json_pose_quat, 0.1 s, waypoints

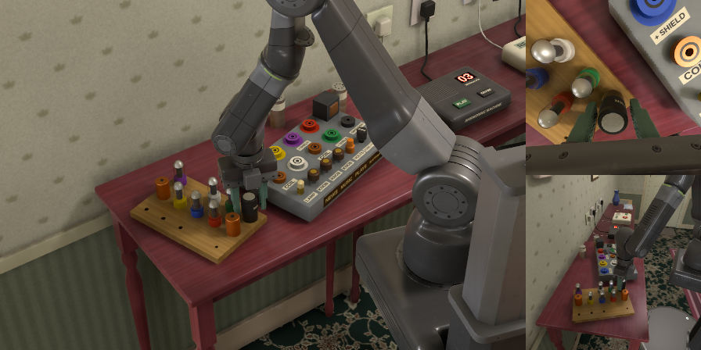R 360 283 851, 0 0 -100, -1 -100 0, 43. Camera -954 607 2025, 75 -20 -63, -28 -96 -3
{"arm": {"position": [0.360, 0.283, 0.851], "rotation": [0.000, 1.000, -0.007, 0.001], "gripper": 0.043}}

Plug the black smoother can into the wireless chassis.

{"arm": {"position": [0.360, 0.283, 0.847], "rotation": [-0.003, 1.000, -0.007, 0.001], "gripper": 0.023}}
